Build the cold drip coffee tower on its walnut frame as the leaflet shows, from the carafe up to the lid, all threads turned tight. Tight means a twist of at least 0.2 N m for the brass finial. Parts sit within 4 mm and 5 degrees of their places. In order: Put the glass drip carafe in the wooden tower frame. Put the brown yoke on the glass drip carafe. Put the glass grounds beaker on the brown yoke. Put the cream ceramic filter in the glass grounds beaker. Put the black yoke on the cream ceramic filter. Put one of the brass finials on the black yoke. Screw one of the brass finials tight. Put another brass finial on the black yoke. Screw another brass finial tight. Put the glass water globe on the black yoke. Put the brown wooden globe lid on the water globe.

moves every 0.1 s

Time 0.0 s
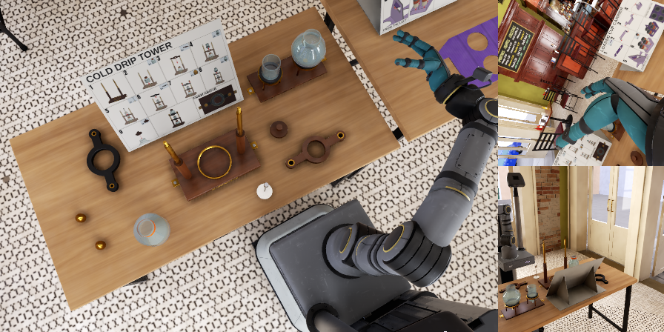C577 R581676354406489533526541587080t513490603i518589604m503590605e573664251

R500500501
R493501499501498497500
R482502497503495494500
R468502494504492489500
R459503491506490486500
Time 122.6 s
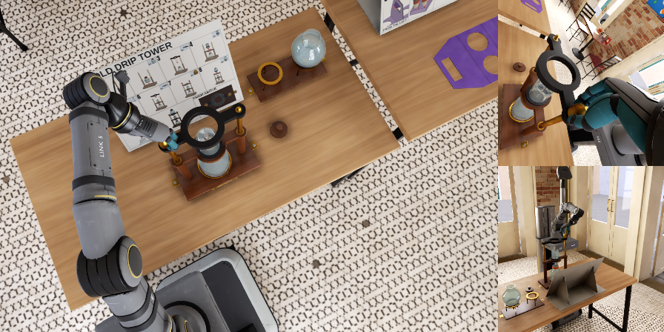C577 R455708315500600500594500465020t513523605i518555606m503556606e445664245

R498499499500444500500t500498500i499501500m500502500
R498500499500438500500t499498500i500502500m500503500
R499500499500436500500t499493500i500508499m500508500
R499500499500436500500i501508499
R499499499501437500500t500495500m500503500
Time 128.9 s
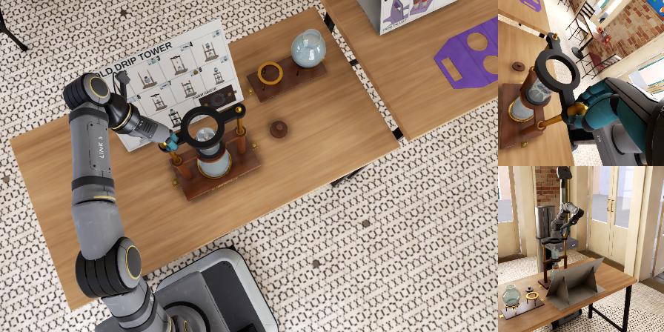C577 R454709315500600500592500460019t512524604i517556606m503555606e444665246

R499499501500459500500t501498500i500501500m500501500
R499499500500445500500i500502500m500502500
R499499500500439500500t501498500i500502500
R499500499500438500500t500494500i500506499m500507499
R499500499500438500500t500494500
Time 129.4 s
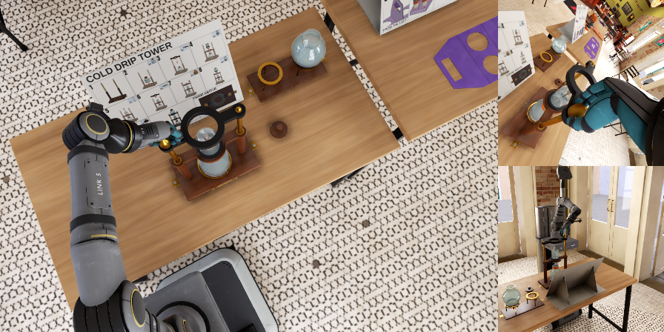C577 R454709315500600500591501542029t513519604i517561605m503560606e450653228

R499499498500438500500m501505499
R500499499500439500500
R500499499500440500500
R501500500501441500500
R501499500501443501500i501500500
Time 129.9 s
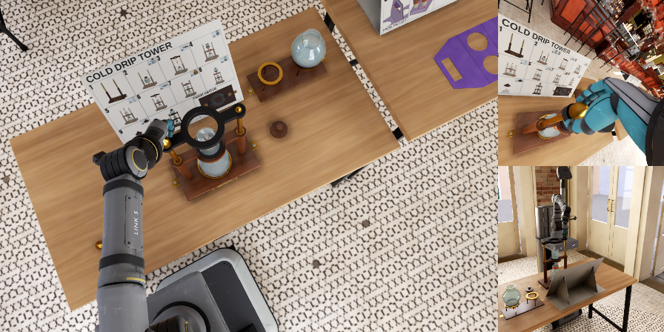C577 R454709314500600499522501597035t513516604i517564605m504563605e459648212

R503499500501445501500
R502499501500445501500
R502499501500444501500
R501499502500441501500
R501498502501439501500
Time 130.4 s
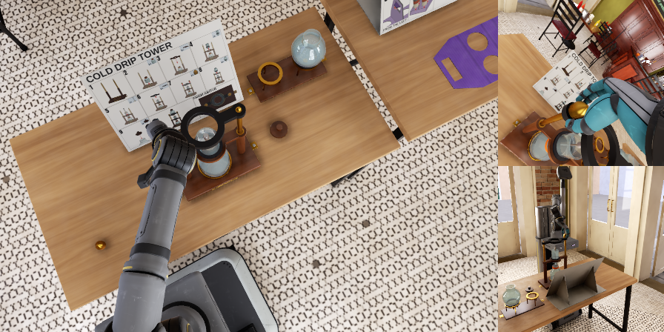C577 R455709313501600499442502582035t513516604i518563605m504563605e460649216

R500498502500438502500
R500499502500438502500
R500500502499438501500
R501500502499438501500
R501500501499449501500
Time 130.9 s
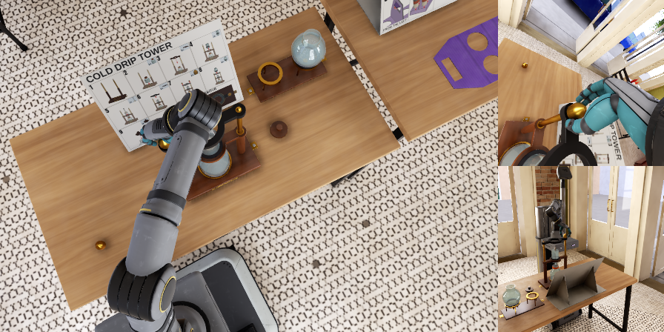C577 R455708314501600501400501503035t513516604i518563605m504563605e461657238

R501501500499469501500
R500500499499487501500
hold
hold
hold
R500500501t500505500i500496500m500496500
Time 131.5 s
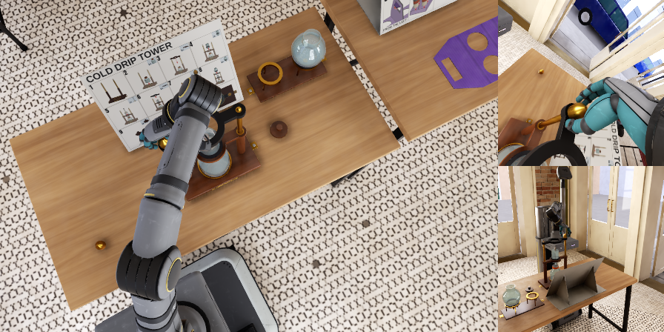C577 R455709314500600500401500484035t513516604i518563605m504563605e462662245

hold
Ri500496500m500496500
Rt500504500i500496500m500496500
Rt500503500i500496500m500496500
Rt500503500i500496500m500496500
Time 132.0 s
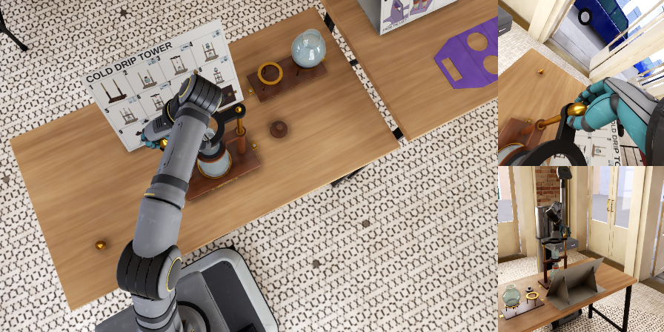C577 R455709314500600500401500485022t513522604i518557605m504557605e462662245

Rt500504500i500496500m500496500
R500500500500504500500t500501500i500501500m500501500
R500500500500521500500t501508498i499495499m500498499
R500500500500540500500t501518494i499489497m500494498
R499499499500554500500t502525490i499483494m500491496
R499499500500560500500t501517494i499488496m500493498
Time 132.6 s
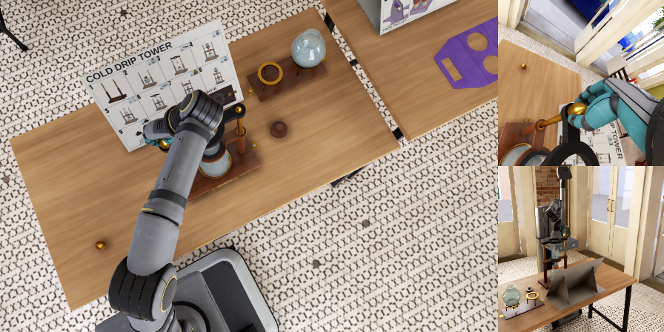C577 R455709314500600500401500513019t513524604i518556605m504556605e461656236

R499499500500561500500t502518494i499488496
R499499500500561500500t503521492i499487495m500493497
R500499501501560500500t503523491i499485495m500491497
R500499501501558499500
R500499501500556499500
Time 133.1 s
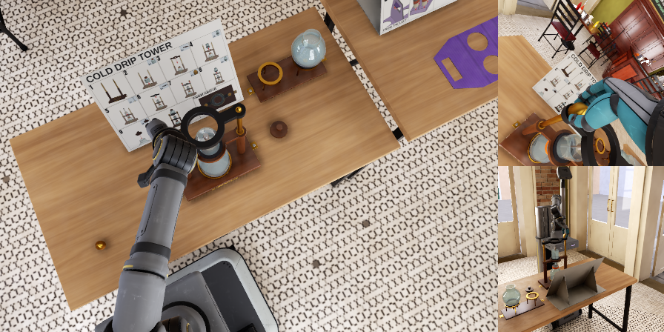C577 R454709314500600499458501591018t513525604i518555605m503556605e461649215

R499499501500554500500i499484494
R500499502501554500500
R500499502501555499500
R500499502500556499500
R500499502500559499500
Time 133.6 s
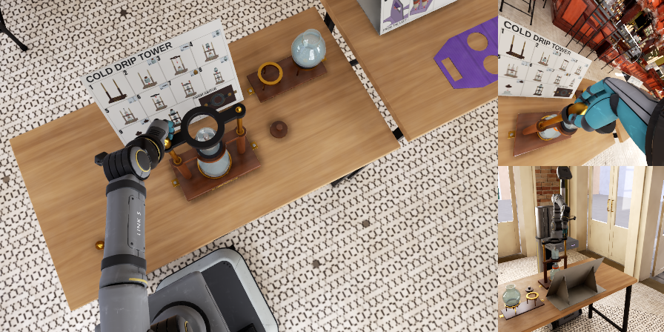C577 R454709314499600499537501593017t513525604i517555605m503556605e459648213

R501499502500561499500
R501499502500562498500
R501499502500562498500
R501499501500562499500
R502499501500562499500
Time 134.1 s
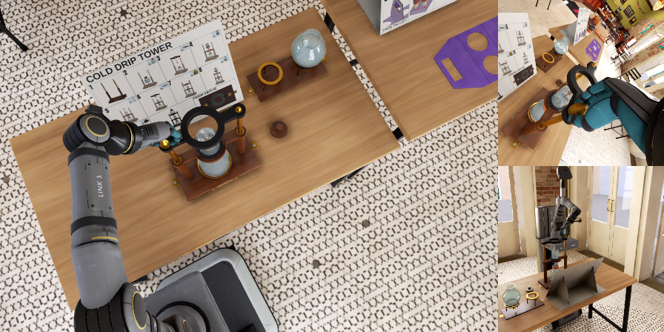C577 R454709315499600500596500527018t513525604i517555605m503556605e450654229

R502499501499562500500
R501499500499554500500
R501499500500535500500
hold
Rt501522491m501491496
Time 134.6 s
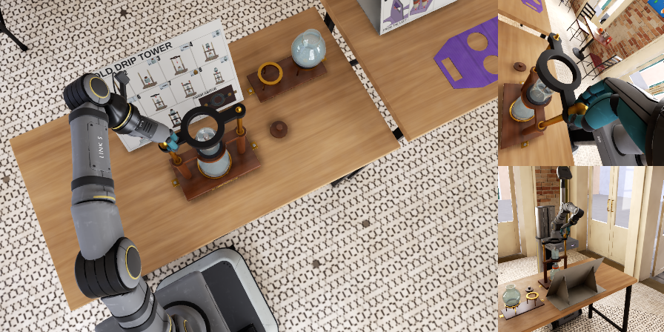C577 R454709315500600500592500461017t513525604i517555605m503556605e444665246

Rt501517494i500488496m501493497
R500499500499500500500t500514495i500490497m501494497
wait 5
R500498500
hold
hold
Rt500509498i500494499m500496499
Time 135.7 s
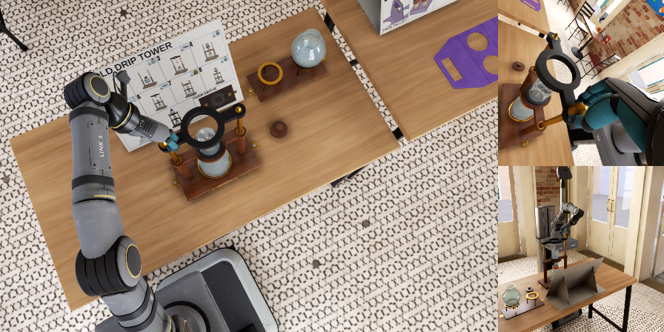C577 R454709315500600500592500460018t512525604i518555605m503556605e444665246

R500498500500496500500t500502500i500499500m500499500
R500498500500479500500t500499500i500501500m500501500
R500499500500459500500t500499500i500501500m500502500
R499499499500443500500t500498500i500502500m500502500
R499499498500437500500t499498500i500503500m500503500
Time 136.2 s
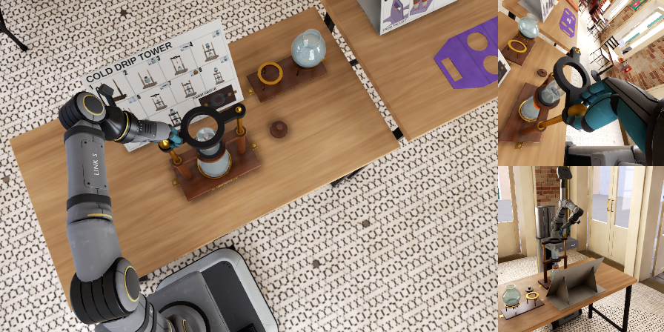C577 R454709315500600500600500507024t513522604i518558605m503558605e446658237

R499499498500436500500t499494500i500506500m500505500
R499499499500436500500
R500500499500436500500t500495500
R500500499500436501500
R500500498501439501500
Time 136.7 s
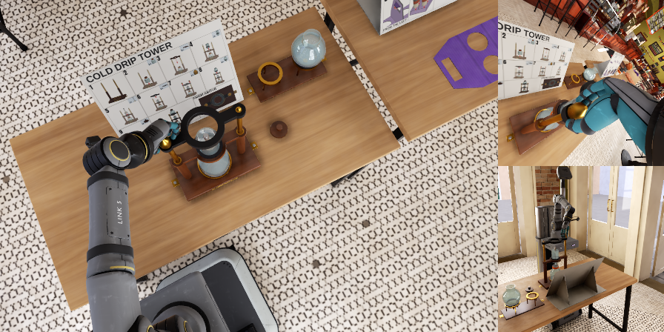C577 R454709314500600499551501586034t512516604i518563605m503563605e457649216

R501499499501442501500
R502499499501445501500
R502499501500446500500
R502500501500445501500
R502500502500442501500
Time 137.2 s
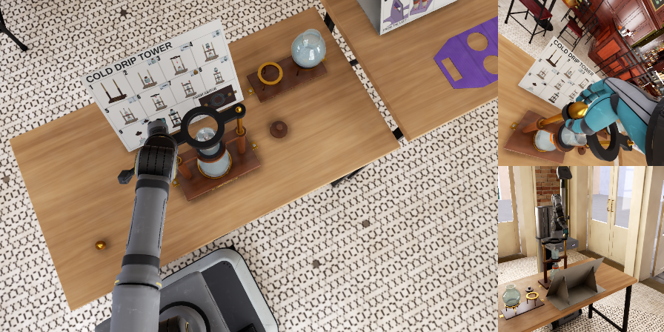C577 R454709313501600498479502598035t512516604i518563605m503563605e461648212

R502499502501439502500
R501498502501436502500
R500499502501435502500
R500499502500435501500
R500500502499436501500
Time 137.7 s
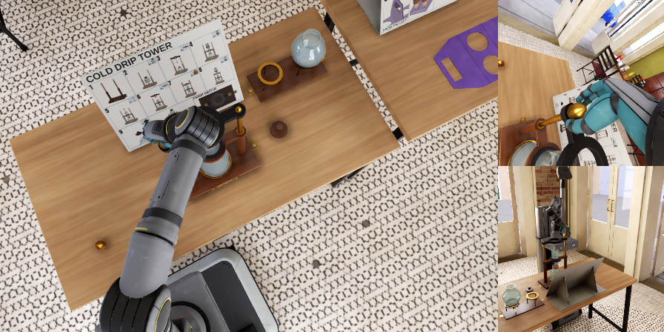C577 R455708314501600501405501532035t512516604i518563605m503563605e460653230

R501500501499436501500
R502501501499444501500
R501501500499463501500
hold
R500500499
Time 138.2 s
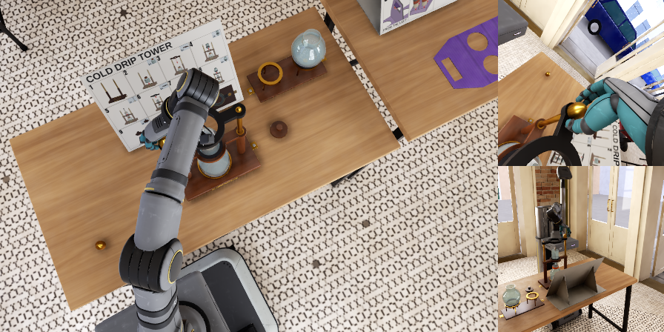C577 R455709314500600500404500472035t512516604i518563605m503563605e462664248

hold
hold
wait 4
Rt500504500i500496500m500496500
Rt500505500i500495500m500495500
Ri500495500
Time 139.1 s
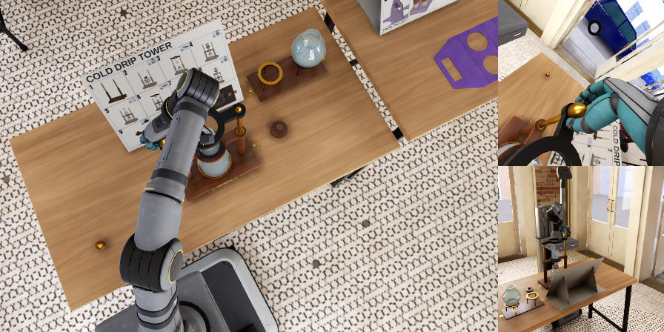C577 R455709314500600500404500472028t512519604i518559605m503560605e462664248

Rt500504500i500495500m500495500
Rt500503500i500495500m500495500
Rt500503500i500495500m500495500
Rt500503500i500500499m501501500
R501501501500504500500t500504500
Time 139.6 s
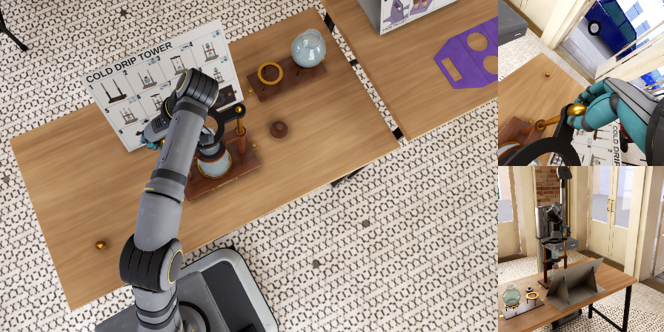C577 R455709314500600500404500472022t513522604i518557605m503557606e462664248

R500501501500522500500t501508498i500492498m501496498
R499500500500543500500t502517495i499485496m500490497
R499499499500558500500t503523491i499479494m500487496
R500499500500564500500t502524490i499482493
R500499500500565500500t502525490i499482494
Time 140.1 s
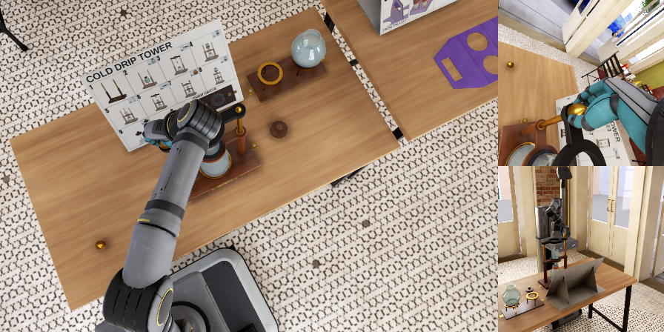C577 R454709314500600500405500531017t513524604i519553605m503555605e460655234

R500499500500566500500i498483494
R500499500500564500500
R500500500501561500500m500489496
R500499501501544500500
hold
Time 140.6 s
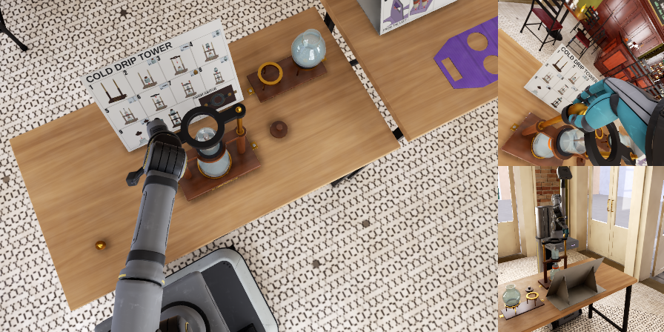C577 R454709314499600500470500595017t512525604i519553605m502556606e461649213

hold
R501499501500501499500t505524490m501488495
hold
hold
R501500500499518500500
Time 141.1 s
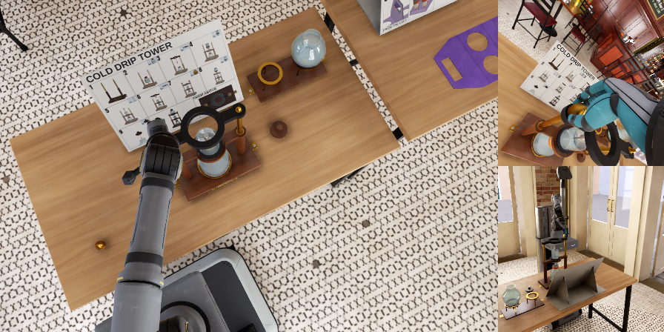C577 R454709314500600500473500596017t513525604i519553605m502555605e461648212

R500500500499536500500
R500499501500550500500
R500499501501553499500
R500499501501545499500
R501499501501529499500
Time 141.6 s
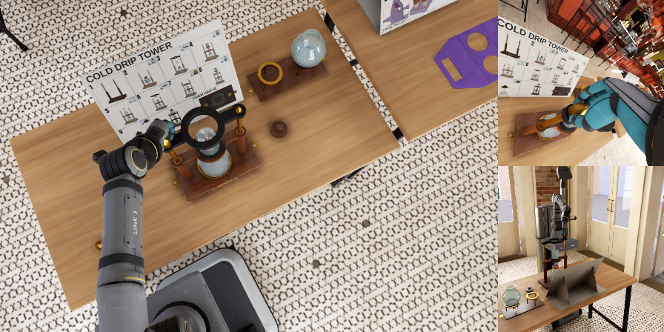C577 R454709314500600500539500592016t511525604i520553605m502556605e459648212

hold
hold
hold
hold
R501499500499520500500t509524490i497484493
R501499501499541500500
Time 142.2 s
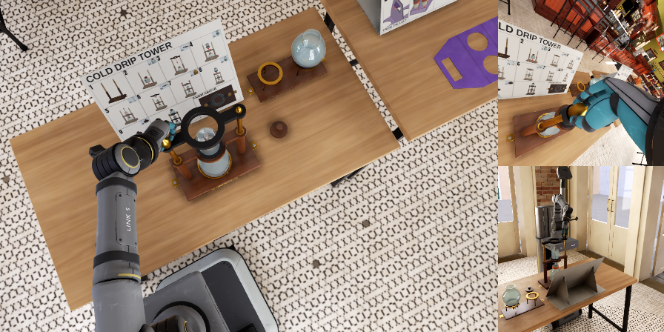C577 R454709314500600500548500588016t510525604i520553605m502556605e458649214

R502499501499557500500
R502499501500558500500
R502499499500541499500
R502499498500522499500t513525490
Rt516526490m502487495
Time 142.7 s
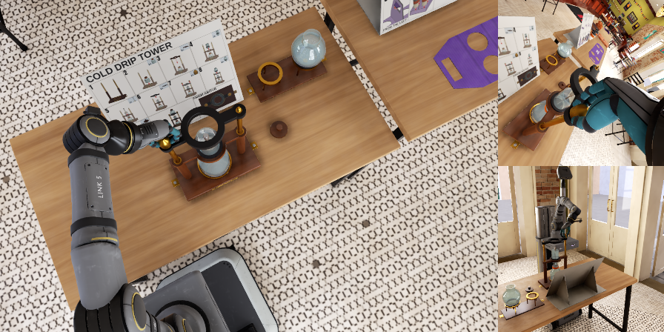C577 R453709316500600500591500541016t507525603i519550604m502557606e451652227

Rt508524490i498486494m502484494
Rt498519492i498486494m501487496
Rt496510496i499488495
Rt494498501i499495498m500495498
Rt492484505i500508501m501504499
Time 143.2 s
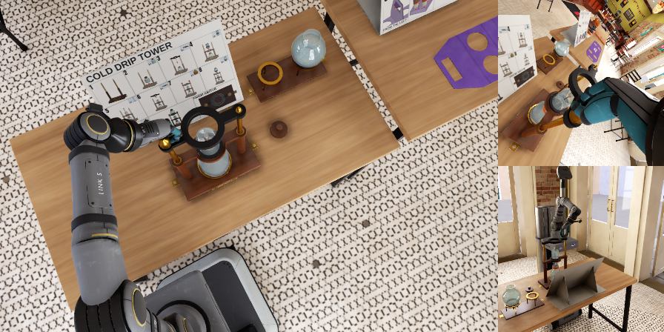C577 R454709316500600500593500537000t523542598i518547604m503554605e451653228

Rt490473506i500517502m501510500
Rt490470506i500518501m501511500
Rt488467506
Rt488478500i500505500m500503500
Rt497495500
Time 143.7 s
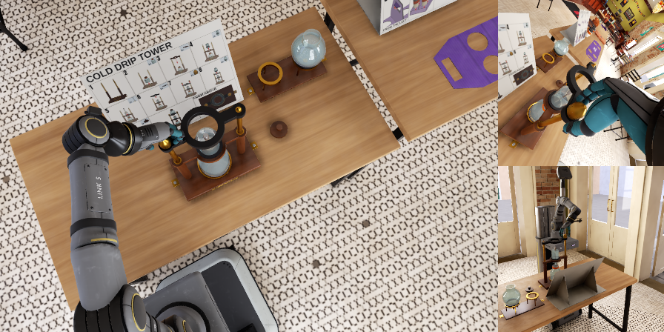C577 R454709314500600500593500537045t511507604i518566605m504565605e451653227

Rt500504500i500499500
Rt502507500
Rt502505500
hold
hold
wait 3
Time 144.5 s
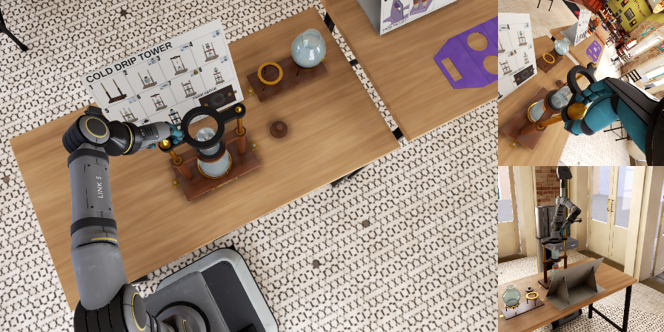C577 R454709314500600500593500537039t513513604i518565605m504565605e451653227

R501490501t500498500i500503500m500503500
R501480501
R501468500
R500464500
R500465500t500499500
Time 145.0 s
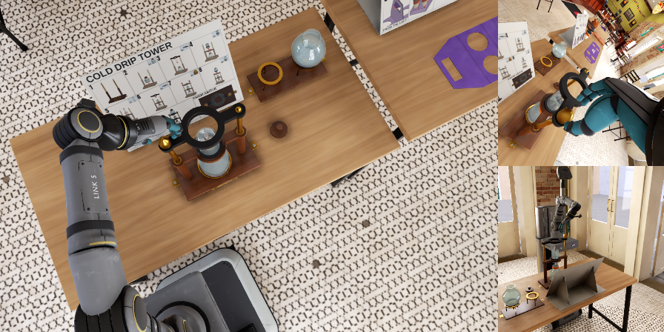C577 R454700314500600500593500537043t512512604i518567605m504568605e451652226

R500472501
R500482501
hold
hold
hold
hold
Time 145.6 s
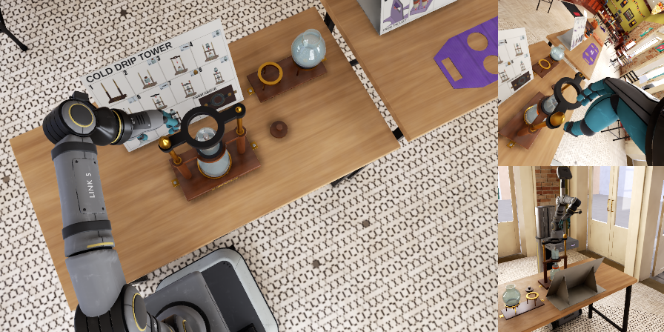C577 R454692314500600500593500537044t512511604i518567605m504568605e451652227

B500494500
B500484500
B500471500
B500459500
B499449500
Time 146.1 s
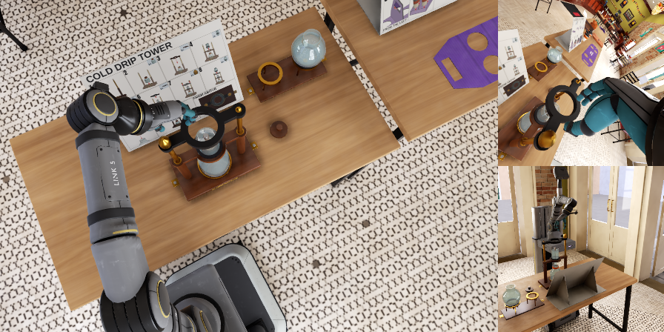C577 R463692319500600500593500537044t512511604i518567605m504568605e460652232

B499441500
B500435501
B500432501
B500431500
B499432500
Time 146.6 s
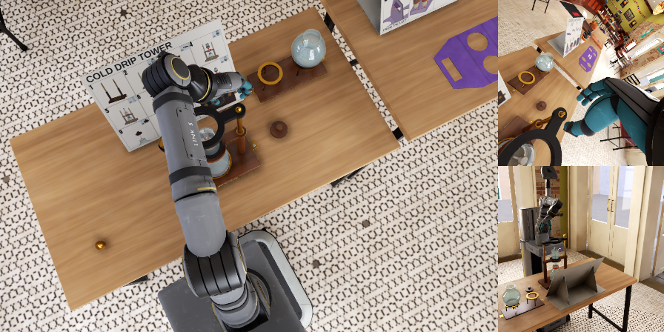C577 R495692336500600500593500538044t512511604i518567605m504568605e489652247

B499435500
B499441500
B500450500
B500460501
B500471501
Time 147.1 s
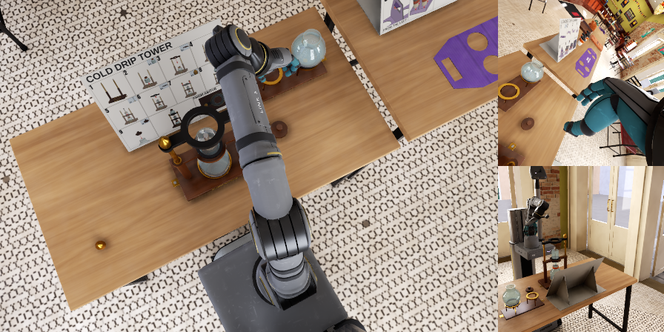C577 R518692348500600500593500538044t512511604i518567605m504568605e514652260

B500483500
hold
hold
hold
hold
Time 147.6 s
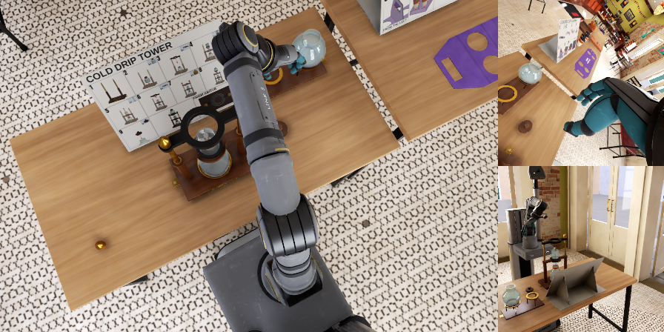C577 R521692350500600500593500538044t512511604i518567605m504568605e518652262

hold
R493501490500497500500
R484503477500495500500
R473505461500491500500
R467506452500488500500
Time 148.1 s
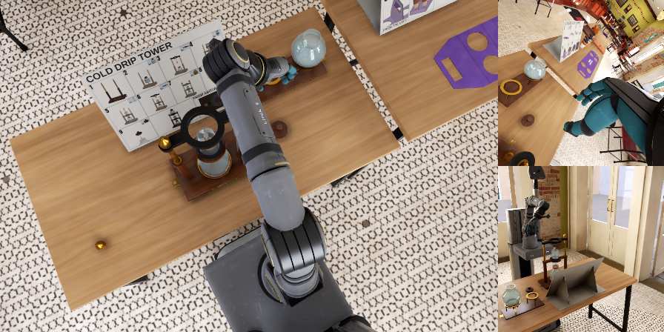C577 R515693341500600500590500544044t512511604i518567605m504568605e520650256

R463508446500486500500
R461509445499485500500
R460511445499485500500
R459513446499485500500
R458516448499485500500
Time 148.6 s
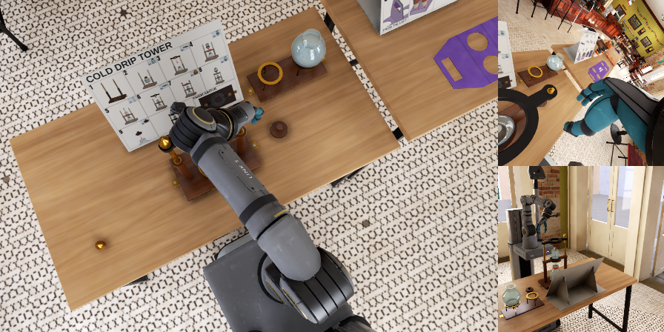C577 R499697320501600501579499561044t512511604i518567605m504568605e528648239

R457519450498485500500
R455522452498484500500
R454525455498484500500
R452528459499484500500
R451531463499484500500
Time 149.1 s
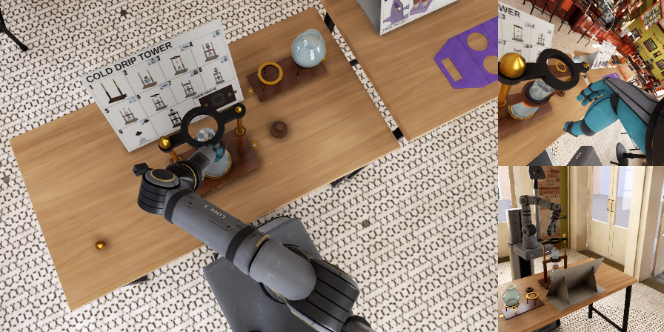C577 R477709297502600500560499580044t512511604i518567605m504568605e529648236

R450534467499484500500
R449535470499484500500
R448537473499484501500
R448537476499483501500
R448538477499483501500
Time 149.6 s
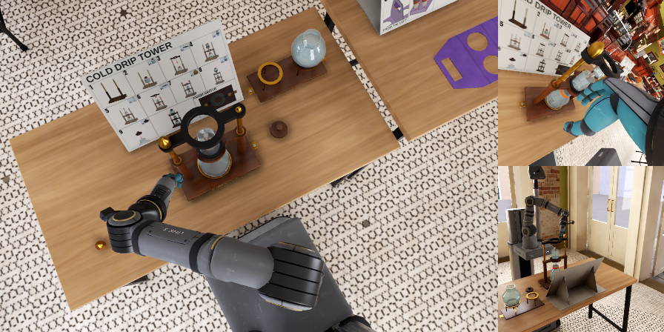C577 R454724285502600499539500592044t512511604i518567605m504568605e518649243

R447538478499482501500
R447539479499482501500
R447539480499482501500
R447540481499482501500
R447540480499482501500
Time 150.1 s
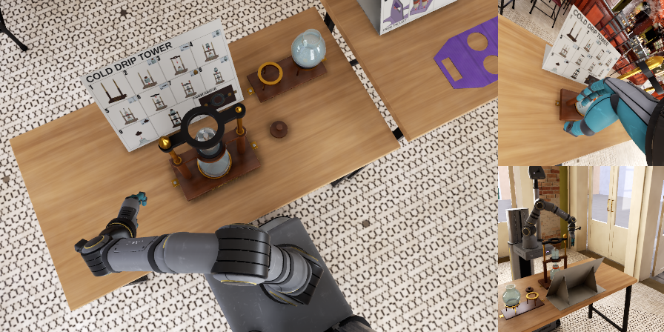C577 R431742276503600499513501599044t512511604i518567605m504568605e500655250

R447540481500481502500
R448540481500481502500
R448541481500481502500
R449542481500480502500
R451544482500480502500
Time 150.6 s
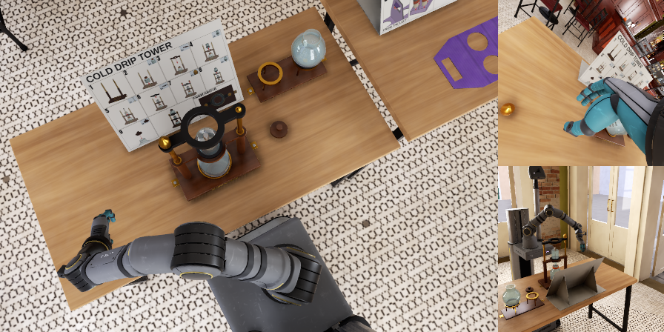C577 R408760267502600499485502599044t512511604i518567605m504568605e481669252

R453545483501480502500
R458549485501480502500
R464551486501480502500
R476547491501484502500
R486538496501489502500
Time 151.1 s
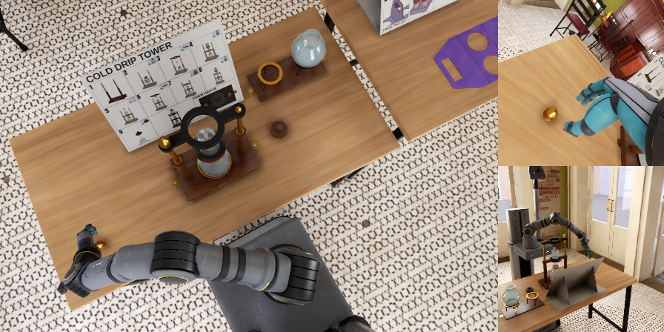C577 R392781260501600500459500591044t512511604i518567605m504568605e468686250

R494523500
hold
hold
R501499502
hold
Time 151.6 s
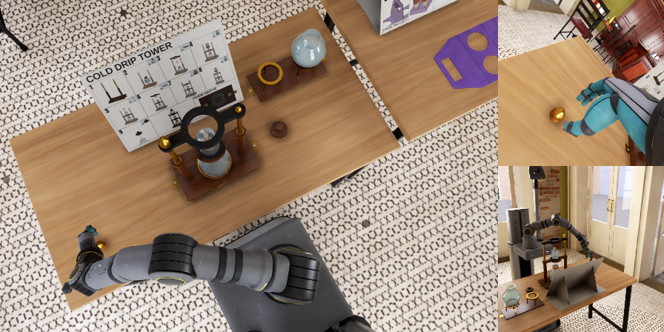C577 R391785260500600501456499590044t512511604i518567605m504568605e466690249

R500501501
R497509500
R493519498
R493527499499500500500
R495530499
